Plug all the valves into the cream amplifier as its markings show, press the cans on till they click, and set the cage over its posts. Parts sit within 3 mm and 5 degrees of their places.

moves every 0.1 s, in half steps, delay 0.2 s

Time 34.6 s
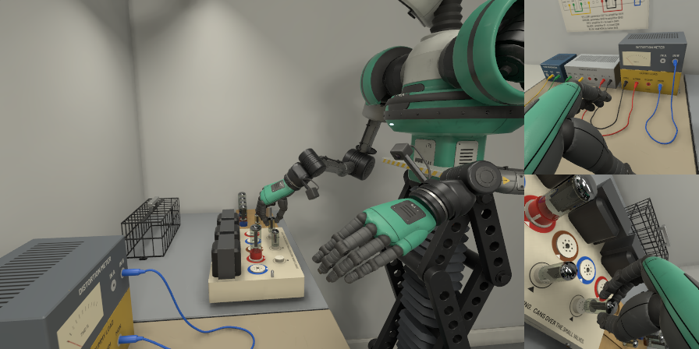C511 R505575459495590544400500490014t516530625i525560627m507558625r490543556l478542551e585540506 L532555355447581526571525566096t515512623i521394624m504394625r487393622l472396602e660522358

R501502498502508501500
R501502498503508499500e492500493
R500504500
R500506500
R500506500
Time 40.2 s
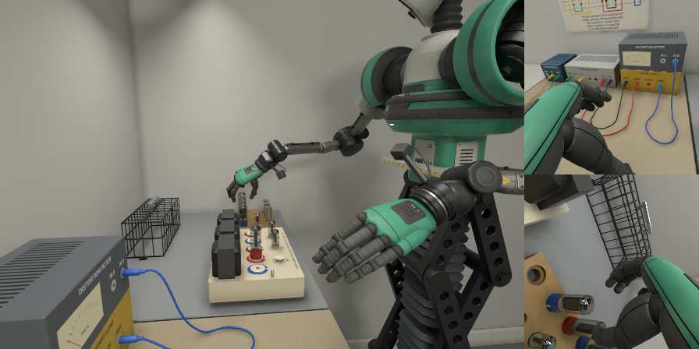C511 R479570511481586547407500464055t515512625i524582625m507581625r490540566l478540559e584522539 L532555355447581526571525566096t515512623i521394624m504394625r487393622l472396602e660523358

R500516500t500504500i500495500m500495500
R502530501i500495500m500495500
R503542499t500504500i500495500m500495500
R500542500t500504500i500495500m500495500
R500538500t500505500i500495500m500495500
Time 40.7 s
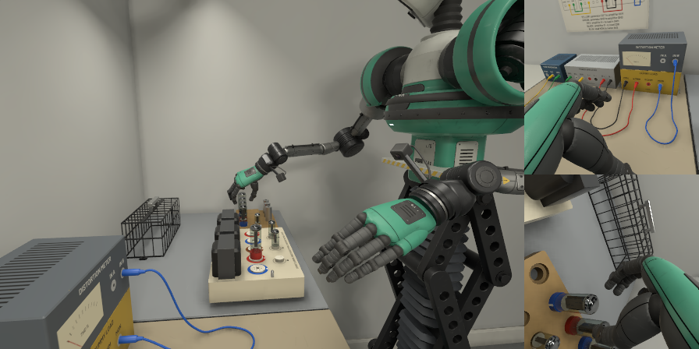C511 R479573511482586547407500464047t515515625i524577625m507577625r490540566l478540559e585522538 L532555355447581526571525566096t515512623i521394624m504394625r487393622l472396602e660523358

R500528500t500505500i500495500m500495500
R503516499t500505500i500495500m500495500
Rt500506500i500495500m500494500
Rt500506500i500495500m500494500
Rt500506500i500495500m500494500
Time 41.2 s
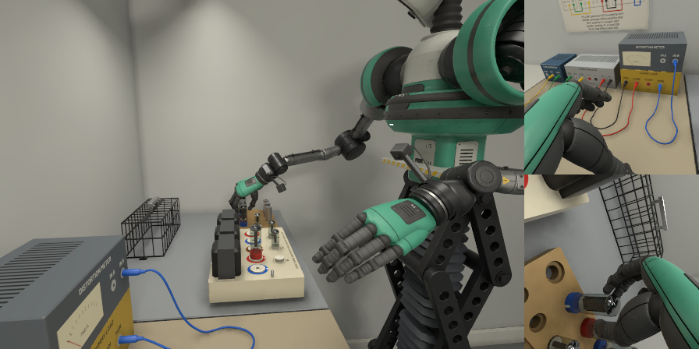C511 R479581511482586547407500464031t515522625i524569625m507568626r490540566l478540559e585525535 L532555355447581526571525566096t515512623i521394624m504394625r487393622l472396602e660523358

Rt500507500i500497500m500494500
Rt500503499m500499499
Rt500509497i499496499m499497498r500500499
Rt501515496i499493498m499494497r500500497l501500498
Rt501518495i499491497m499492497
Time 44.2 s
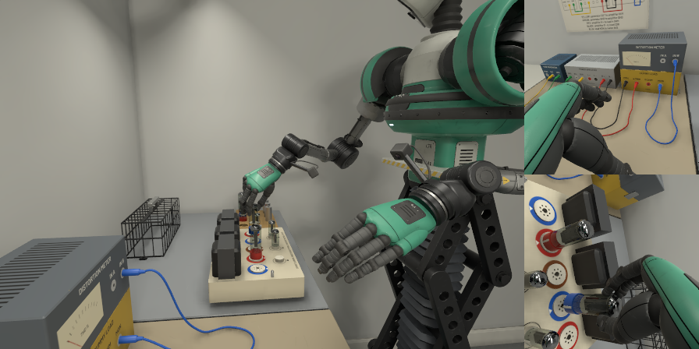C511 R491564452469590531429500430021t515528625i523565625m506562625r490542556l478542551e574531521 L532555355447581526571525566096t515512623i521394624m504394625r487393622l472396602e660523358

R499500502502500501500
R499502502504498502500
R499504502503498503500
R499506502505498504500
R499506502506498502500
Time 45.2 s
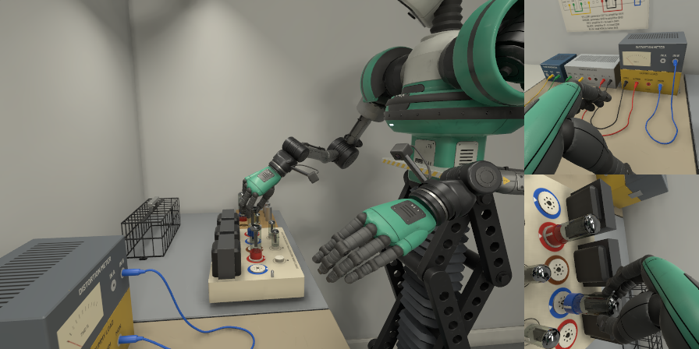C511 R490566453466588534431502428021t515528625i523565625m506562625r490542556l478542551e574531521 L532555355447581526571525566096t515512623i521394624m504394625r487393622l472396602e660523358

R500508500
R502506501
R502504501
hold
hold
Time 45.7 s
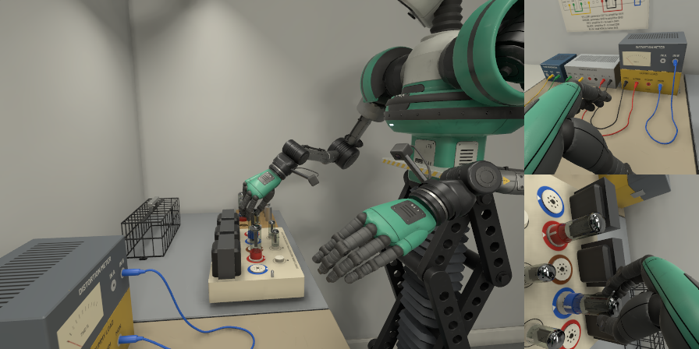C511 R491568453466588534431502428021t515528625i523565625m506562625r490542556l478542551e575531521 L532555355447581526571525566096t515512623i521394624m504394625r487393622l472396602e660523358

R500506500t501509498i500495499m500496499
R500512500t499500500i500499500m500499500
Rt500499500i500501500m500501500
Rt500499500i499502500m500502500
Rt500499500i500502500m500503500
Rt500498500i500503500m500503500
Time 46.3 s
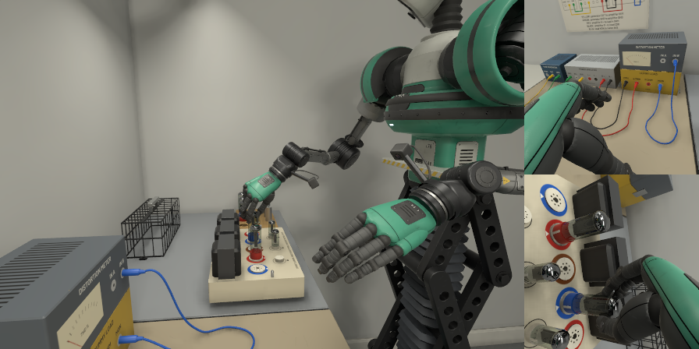C511 R491570453466588534431502428024t515526625i524566626m506563626r490542556l478542551e575532520 L532555355447581526571525566096t515512623i521394624m504394625r487393622l472396602e660523358

R500500500t500493500i500508500m500509500r500500503l501498502
R500498500i500506500m500509500r500499503l500499503
R502480501r500499507l501498505
R503460503l500499504
R503448508l500500503
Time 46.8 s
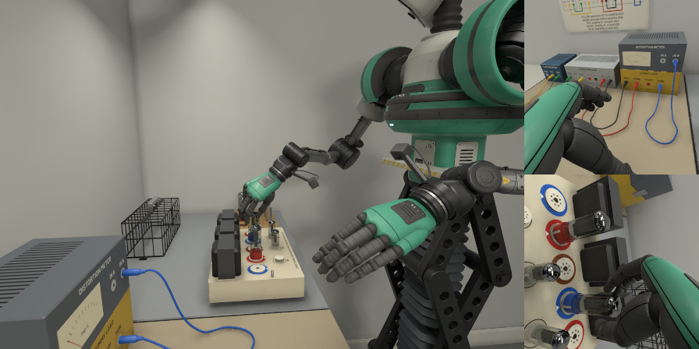C511 R491570453466588534431502428039t515519625i524574626m506573626r490541559l478541554e575532521 L532555355447581526571525566096t515512623i521394624m504394625r487393622l472396602e660523358

R508452512r500500502l500500502
R516468524r500500502
R521488532t500501500r500500502
R517502528l501500501
R508510512
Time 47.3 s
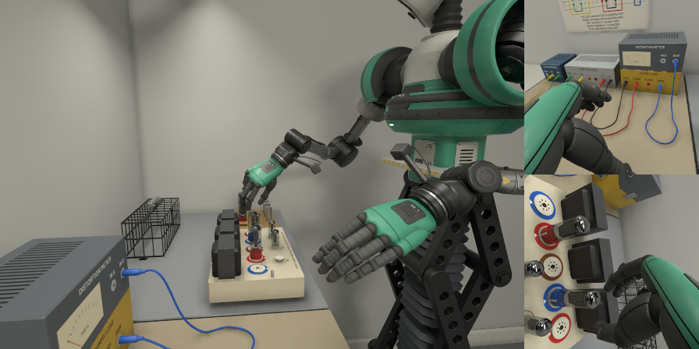C511 R493559456466588534431501428041t515518625i524574626m506575626r490541565l478540558e576529526 L532555355447581526571525566096t515512623i521394624m504394625r487393622l472396602e660523358

R502518501
R502524496l500499501
R501526498
R502532501i501502500
Ri502504501
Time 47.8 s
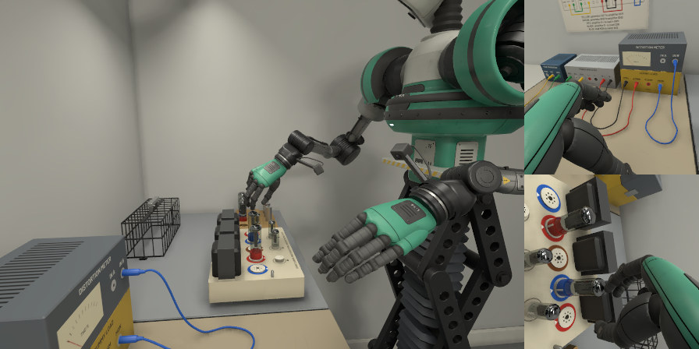C511 R495561458466588534431500428039t515519625i523573625m506575626r490541566l479539559e577529527 L532555355447581526571525566096t515512623i521394624m504394625r487393622l472396602e660523358

R502530505i503506501
Ri503506502
Ri503507502
Ri504507502
R500520504t500497500i505511502m500503500
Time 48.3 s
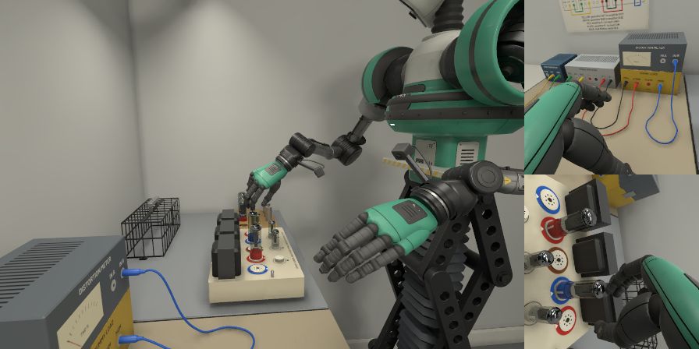C511 R495562458464587532431498428039t515519625i521571624m506575626r490541566l478539560e578529527 L532555355447581526571525566096t515512623i521394624m504394625r487393622l472396602e660523358

R500508504i505512502
R500492517i506513502
R497476535504502495500i506512501
R493474564503504499500i504508500
R495488593i498496500
R497508613502504501500i496493500
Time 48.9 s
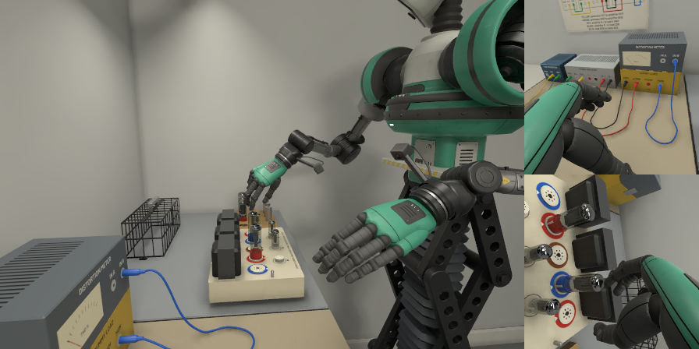C511 R495559463466588534430501429050t515517625i528585626m506578626r490541566l478539560e579526532 L532555355447581526571525566096t515512623i521394624m504394625r487393622l472396602e660523358

R496518621502504501500e538428578
R493526618499504502500i498497499e537424569
R493532614499504502500e532424558
R494538610502506501500
R495544608502506501500
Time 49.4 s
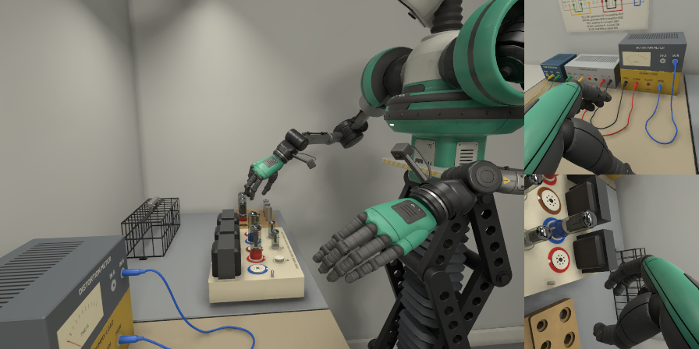C511 R494562491466587535428500431047t515516625i524578625m506578626r490541566l478539560e588508550 L532555355447581526571525566096t515512623i521394624m504394625r487393622l472396602e660523358

R496554600
R498568585501504503500
R498566559
R499550530
R499526508500502500500
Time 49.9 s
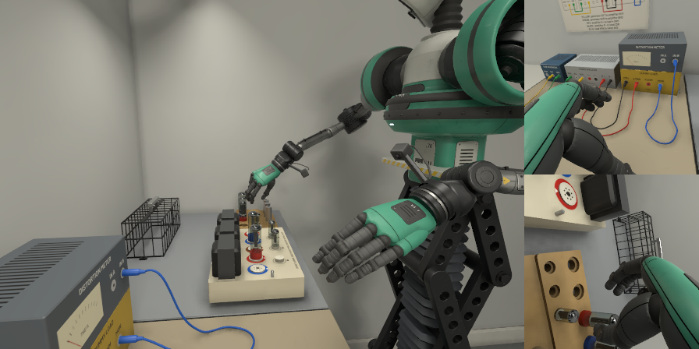C511 R493574514467587537426500433047t515516625i523578625m506578626r490541566l478539560e592500555 L532555355447581526571525566096t515512623i521394624m504394625r487393622l472396602e660523358

R501512498
hold
R500500500
hold
R500502500t500503499i500498500m500496499
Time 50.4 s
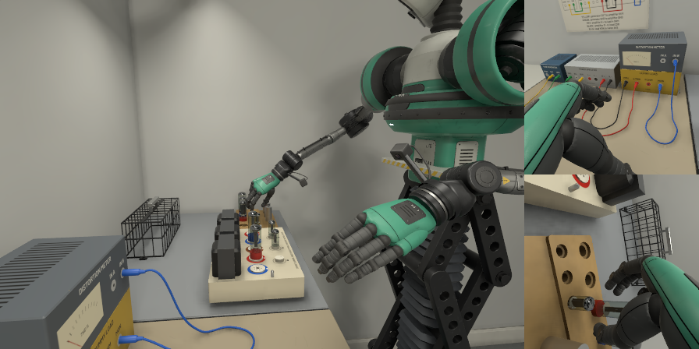C511 R492581518467587538425500434047t515516625i523578625m506578626r490541566l478539560e593504553 L532555355447581526571525566096t515512623i521394624m504394625r487393622l472396602e660523358

R501512498t500505499i500495500m500494499
R501524498t500505500
R501534498i500496500m500496500
R501536498t500503500i500496500m500496500
R501532498t500504500i500496500m500496500
R502524501t500504500i500496500m500496500
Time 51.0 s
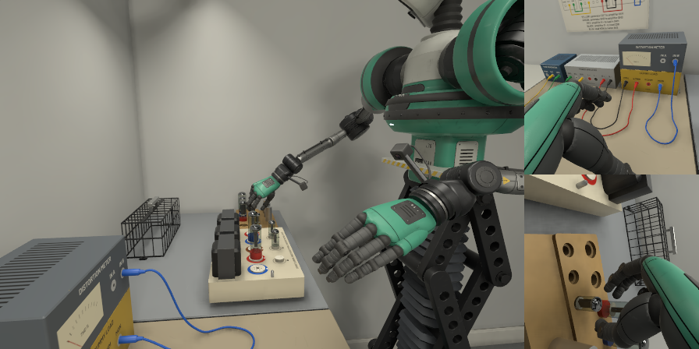C511 R493586517467587538425500434035t515522624i523572625m506571625r490541566l478539560e594509551 L532555355447581526571525566096t515512623i521394624m504394625r487393622l472396602e660523358

R501512498t500504500i500496500m500496500
Rt500504500i500496500m500496500
R500500500t500504500i500496500m500496500
R500500500t500504500i500496500m500496500
Rt500504500i500496500m500496500
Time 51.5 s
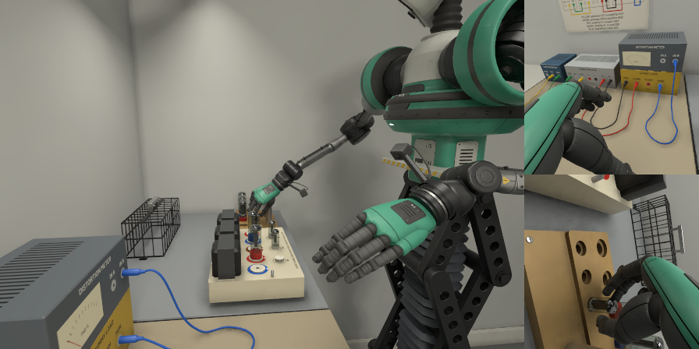C511 R493590517467587538425500434024t515527624i523566625m506565625r490541566l478539560e594511549 L532555355447581526571525566096t515512623i521394624m504394625r487393622l472396602e660523358

Rt500504500i500496500m500496500
Rt500501500i501500500m500501500
Rt500506498i500498499m500498499r500500499l501501499
Rt501512496i499495498m500495497r500500497l501500497
R500498500t501514496i499493498m500493497l501500497
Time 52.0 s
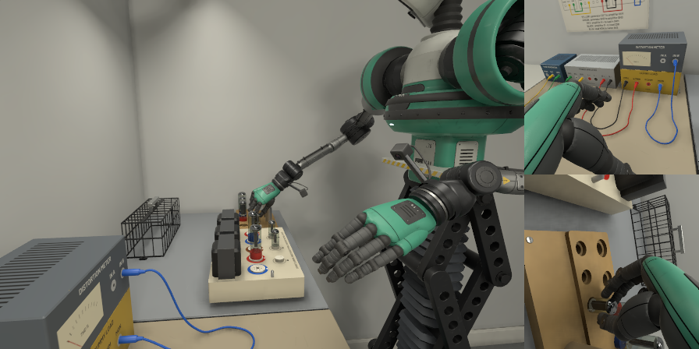C511 R493590517467587538425500434017t515531625i524563625m506562625r490541566l479539560e594511549 L532555355447581526571525566096t515512623i521394624m504394625r487393622l472396602e660523358

R500490500r500500497l501500497
R501478498i499493498r500500497l501500497
R502456490
R503436476500502500500r500500497l500500498
R509428445499506497500
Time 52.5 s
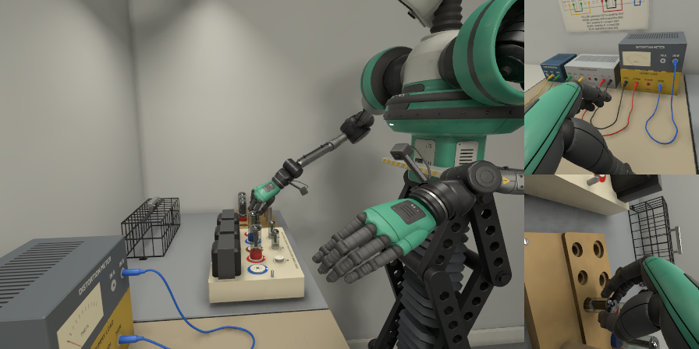C511 R493588517467587538425500434014t515532624i524562625m507561625r490540561l479539555e594510550 L532555355447581526571525566096t515512623i521394624m504394625r487393622l472396602e660523358

R512430416499508497500r500501497l500501498
R515440398498508499500
R518448393498508499500
R519456389499508497500t502513496r500501498l500501499
R518458386499508497500
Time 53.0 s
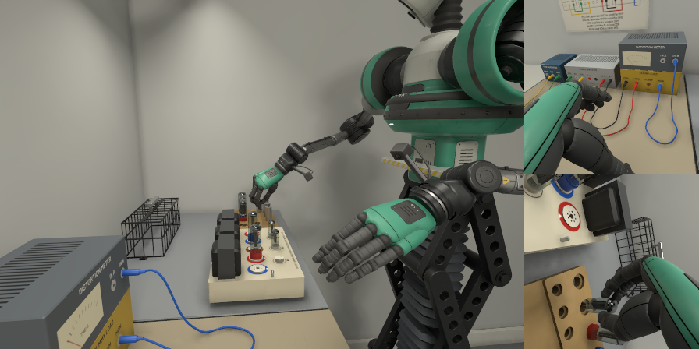C511 R496570496470587538421500439014t515532624i524562625m507561625r490541558l479540552e593513547 L532555355447581526571525566096t515512623i521394624m504394625r487393622l472396602e660523358

R519464385496506498500
R519468385496506498500r499502499l500501499
R519474383498508499500
R519476383498508499500
R522482382499508497500
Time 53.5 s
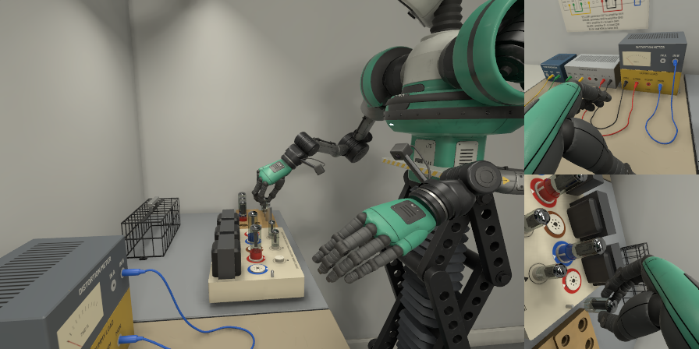C511 R501562468474588539417499445014t515532624i524562625m507561625r490543556l478542551e586530528 L532555355447581526571525566096t515512623i521394624m504394625r487393622l472396602e660523358

R520488381499508497500
R520496381498506499500
R519506383498506499500
R520522387496508498500e484512405
R519540395496508498500e491506416
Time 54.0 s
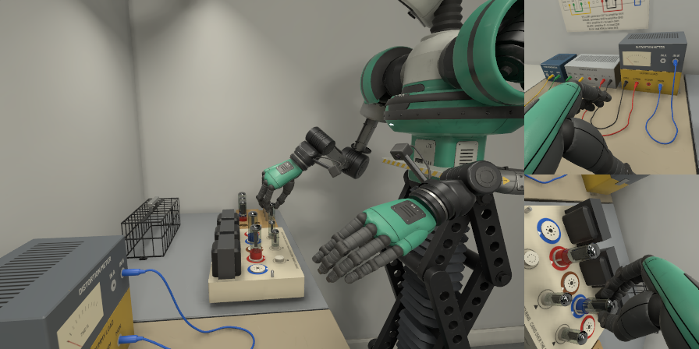C511 R506560438477589539413500450014t515532624i524562625m507561625r490543556l478542551e579540502 L532555355447581526571525566096t515512623i521394624m504394625r487393622l472396602e660523358

R515558426498506499500
R508568458498504499500
R503554486
R502532496
hold
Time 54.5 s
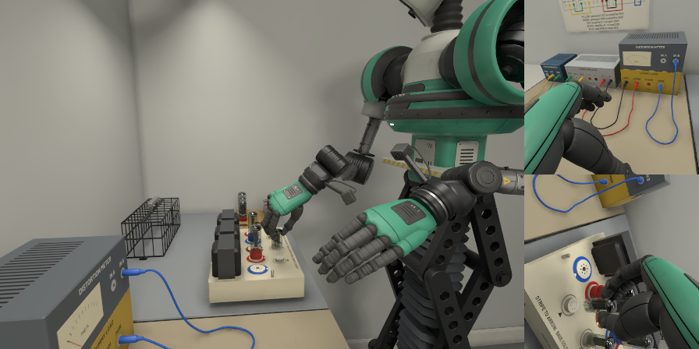C511 R509572421480590539411500455014t515532624i524562625m507561625r490543556l478542551e578541489 L532555354447581526571525566096t515512623i521394624m504394625r487393622l472396602e660523358

hold
hold
hold
R501502503502500501500
R503504503501502503500
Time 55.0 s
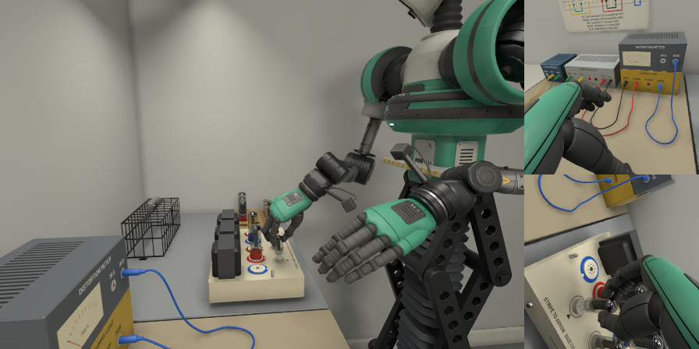C511 R509574421480590539411500455014t515532624i524562625m507561625r490543556l478542551e579541489 L532555355447581526571525566096t515512623i521394624m504394625r487393622l472396602e660523358

R504504502503502503500
R504504502
R502504501
R502506501
R500506500
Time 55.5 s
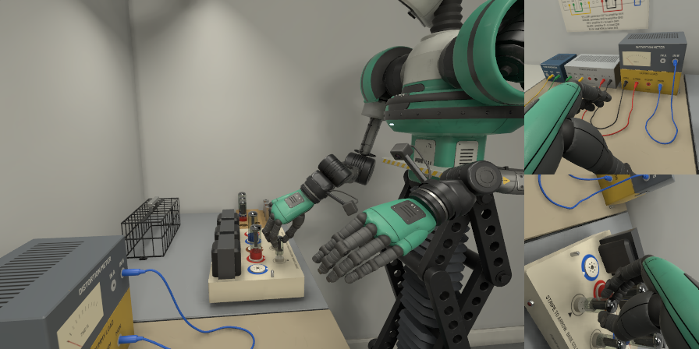C511 R509575422479589540410499456014t515532624i524562625m507561625r490543556l478542551e579541489 L532555355447581526571525566096t515512623i521394624m504394625r487393622l472396602e660523358

R500506500
R500504500
hold
hold
hold
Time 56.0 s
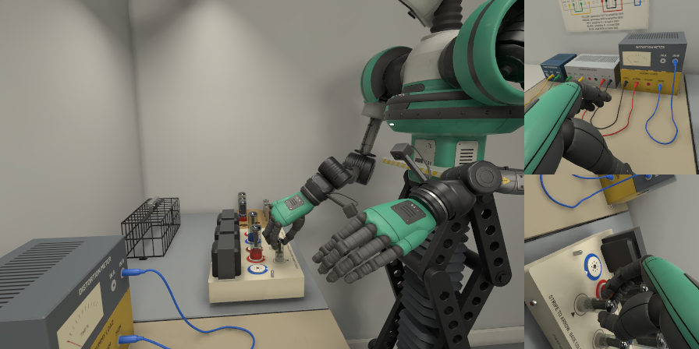C511 R509577422479589540410499456014t516532624i524562625m507561625r490543556l478542551e580541489 L532555355447581526571525566096t515512623i521394624m504394625r487393622l472396602e660523358

R500502500t501507498i499496499m500497499
R500506500t499500500i500499500m500499500
Rt500499500i500501500m500501500
Rt500499500i500502500m500502500
Rt500498500i500503500m500503500
Rt500498500i500503500m500503500
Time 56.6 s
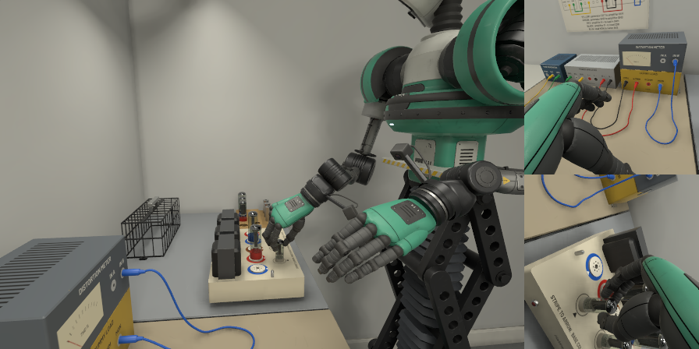C511 R509577422479589540410499456018t515530624i524564625m507562625r490543556l478542551e580541489 L532555355447581526571525566096t515512623i521394624m504394625r487393622l472396602e660523358

Rt500494500i500506500m500507500r500498504l500499503
R499496502t500494500r500499503
R501484503r500498507l501498506
R501468503r500499504l501499503
R505460504r500500504l500500503
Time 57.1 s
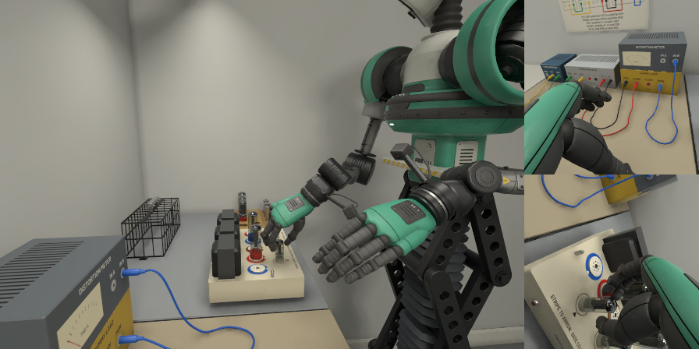C511 R509576422479589540410499455031t515524624i524570625m507570625r490542560l478540554e580541489 L532555355447581526571525566096t515512623i521394624m504394625r487393622l472396602e660523358

R510462508r500500502l500500502
R517476518r500500502
R523490522r500500502l501500501
R517502518l501500501
R508510507r500499501
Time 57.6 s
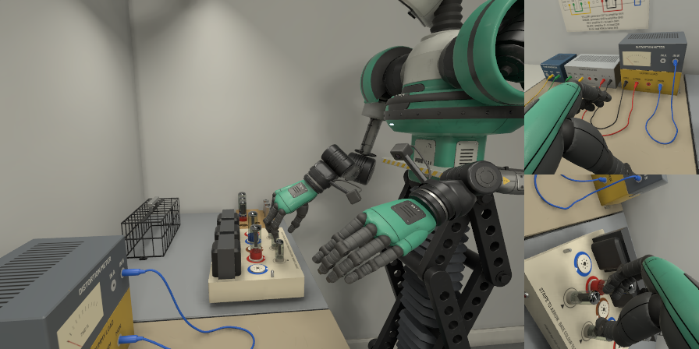C511 R513569425479589540411499455032t515523624i524570625m507570625r490541565l478540558e581541492 L532555355447581526571525566096t515512623i521394624m504394625r487393622l472396602e660523358

R502518501
R501522498l500499501
R501526498i500501500
R502532501
R503530503i501504502
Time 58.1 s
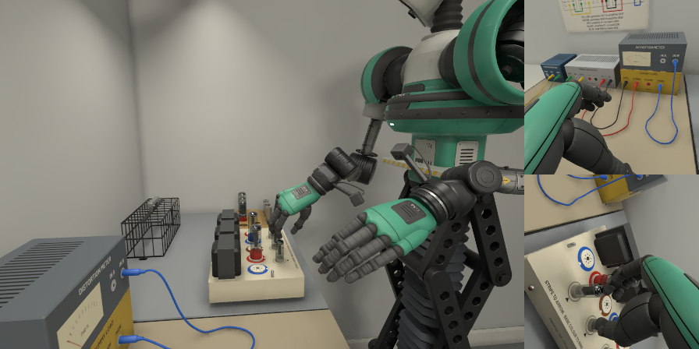C511 R513571425477589540410497456030t515523624i522567624m507570625r490540566l478539560e582542493 L532555355447581526571525566096t515512623i521394624m504394625r487393622l472396602e660522358

Ri502506502
R505526504504500495500i503506503
Ri503507503
hold
R502522505t500494500i505515502m499506500
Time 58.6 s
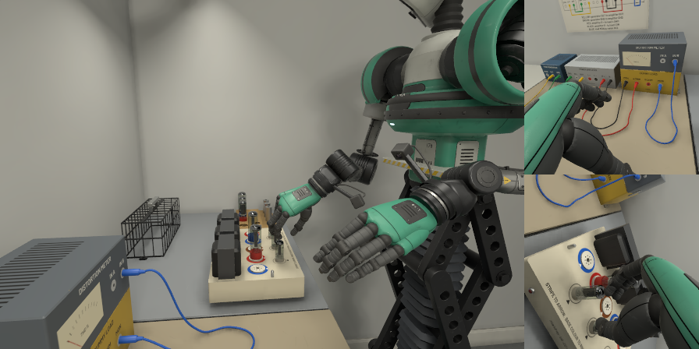C511 R513572425476589539410495456031t515523624i521567624m507570625r490540566l478539560e583542493 L532555355447581526571525566096t515512623i521394624m504394625r487393622l472396602e660523358

R500510504t500489500i506522501m499512500
R497488512503496493500i507524501m500510500e489498511
R490458524502490494500i506523500e481494525
R479436547501484498500i499501499
R473442578501478498500i496492500
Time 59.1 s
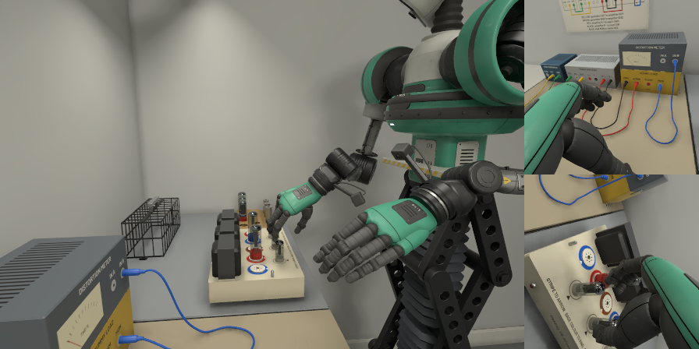C511 R514570427478589540411498454057t515513624i527589626m506581625r490540566l478539560e583542494 L532555355447581526571525566096t515512623i521394624m504394625r487393622l472396602e660523358

R468460601499474497500i497490500
R464474611499472497500i498494500
R462482610499472497500
R460486609499472497500
R460490609499472497500
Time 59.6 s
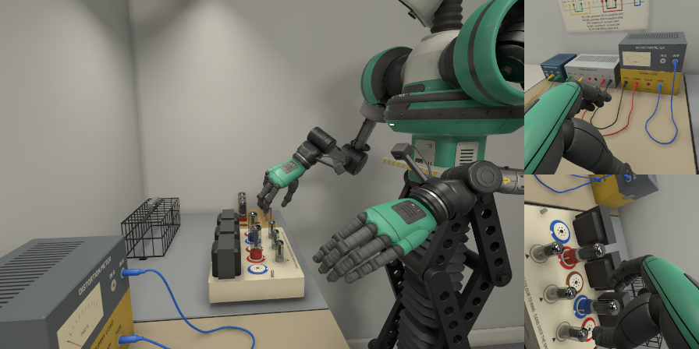C511 R506559448472590534423499437055t515512624i524582625m507582625r490540566l478539560e581536514 L532555355447581526571525566096t515512623i521394624m504394625r487393622l472396602e660523358

R460494609499472497500
R462498610499472497500
R461500612497472497500
R461502612497472497500
R459504611497472497500
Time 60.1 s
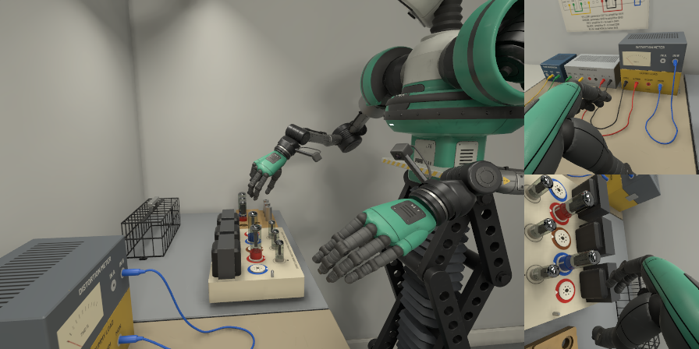C511 R495557478466591524443501418055t515512624i523582625m507582625r490540566l478539560e584513546 L532555355447581526571525566096t515512623i521394624m504394625r487393622l472396602e660523358

R460508609499472497500
R458510610499472497500
R459516611499472497500
R460520609499472497500
R464530600499472497500
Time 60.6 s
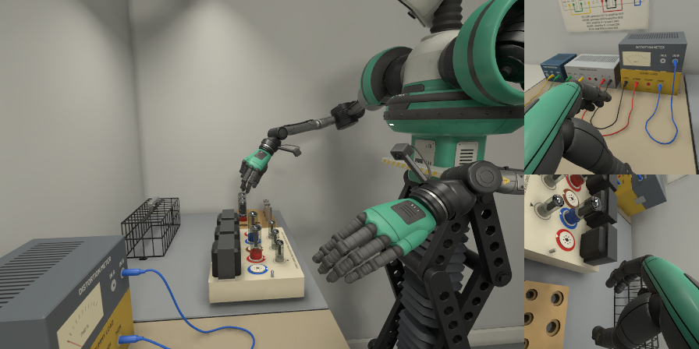C511 R486559503464592516463501407055t515512624i523582625m507582625r490540566l478539560e584496555 L532555355447581526571525566096t515512623i521394624m504394625r487393622l472396602e660523358

R468544589499472497500
R476548564498478499500
R487540532500488500500
R496526509
R502512501503498499500
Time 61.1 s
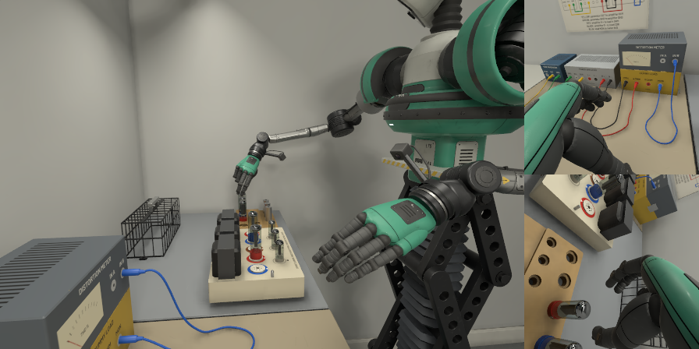C511 R478568525463593505484499401055t515512624i523582625m507582625r490540566l478539560e578505549 L532555355447581526571525566096t515512623i521394624m504394625r487393622l472396602e660523358

hold
hold
hold
R499500502
hold
R500508500t500505500i500495500m500495500
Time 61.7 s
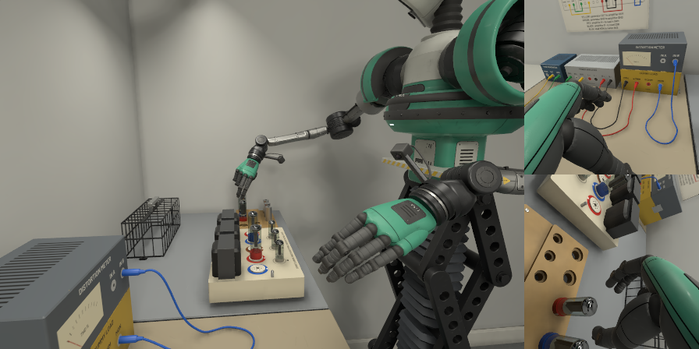C511 R478570525463593506485500401055t515512624i523582625m507582625r490540566l478539560e577506548 L532555355447581526571525566096t515512623i521394624m504394625r487393622l472396602e660523358

R500522500
R500536500i500495500m500495500
R497542501t500504500i500495500m500495500
R498540499t500504500i500495500m500495500
R500532500t500504500i500495500m500495500
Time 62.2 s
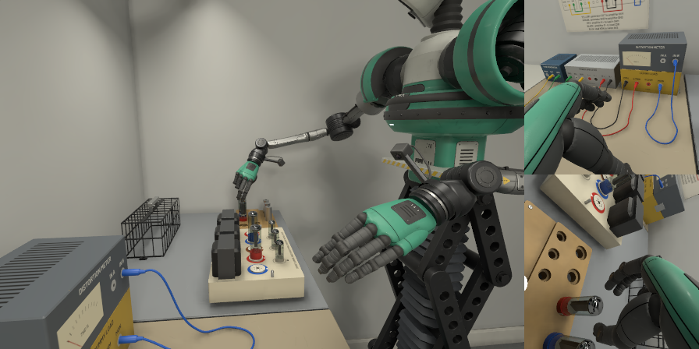C511 R478575525463593505485500401044t515517624i523576625m507576625r490540566l478539560e576509546 L532555355447581526571525566096t515512623i521394624m504394625r487393622l472396602e660523358

R502522501t500504500i500495500m500495500
Rt500504500i500495500m500495500
Rt500504500i500495500m500495500
Rt500505500i500495500m500495500
Rt500505500i500495500m500495500
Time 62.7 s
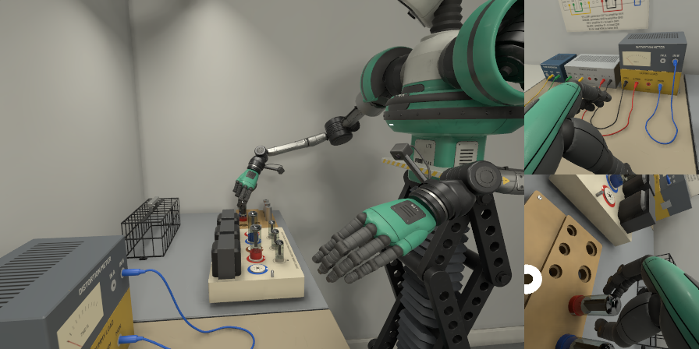C511 R478581525463593505485500401030t515523624i523568625m506568625r490540566l478539560e575511544 L532555355447581526571525566096t515512623i521394624m504394625r487393622l472396602e660523358

Rt500502500i500499500m500495500
Rt500499500m500495500
R500500500t500507498i500496499m500498499l501500499
Rt501514497i499493498m500497498r500500497l501501498
Rt501514497l501500497
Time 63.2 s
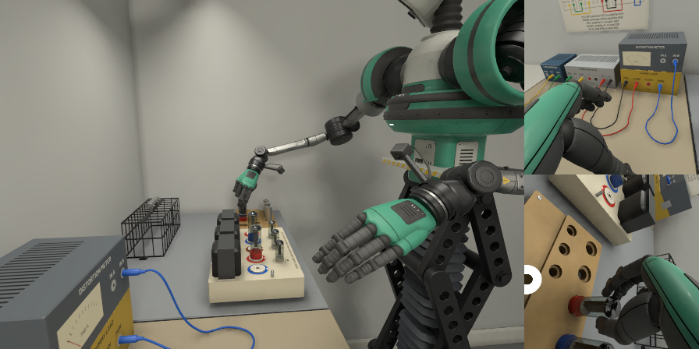C511 R478581525463593506485500401024t515524625i524565626m507562626r490540566l478539560e575511544 L532555355447581526571525566096t515512623i521394624m504394625r487393622l472396602e660523358

R500494500m499496498r500500497l501500497
R500486500m499495498r500500497
R500472500500502500500i499493498r500500497l501500498
R500456496500504500500r500500497l500500498
R503450482500514500500
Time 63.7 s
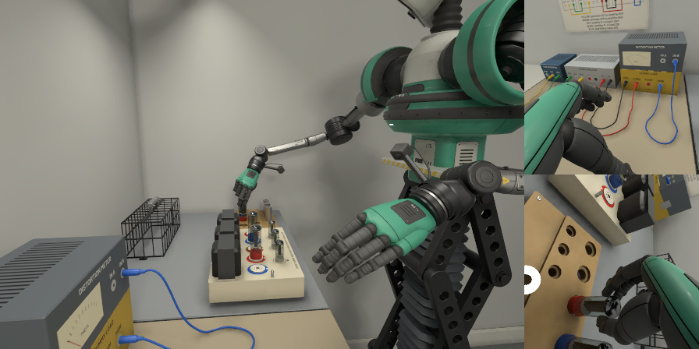C511 R478579525463593506485500401022t515527624i523565625m506563625r490540561l479539556e576510545 L532555355447581526571525566096t515512623i521394624m504394625r487393622l472396602e660523358

R506456459500526500500r500501497l500501498
R511466440498534499500
R513472432496536498500
R513476430496538498500r500501498l500501499
R514480428496538498500
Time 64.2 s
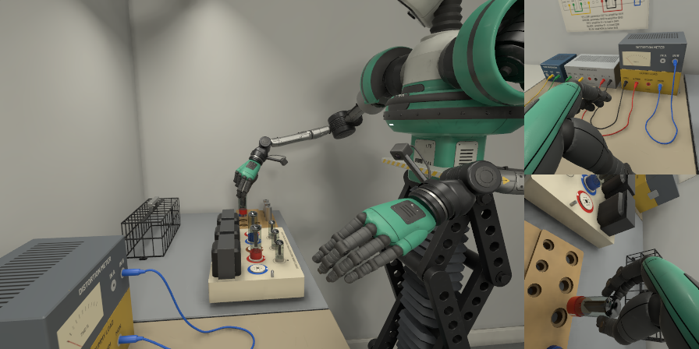C511 R479569517465593513466500406022t515526624i523564625m506562625r490541558l479540553e581503551 L532555355447581526571525566096t515512623i521394624m504394625r487393622l472396602e660523358

R514482428496538498500t501514497i499492498r500501499l500501499
R514482428497538497500t501515496m500494498r499502499l500501499
R513484430499538497500t502517495i499491497m500493497
R513484432499540497500
R513484432498540499500
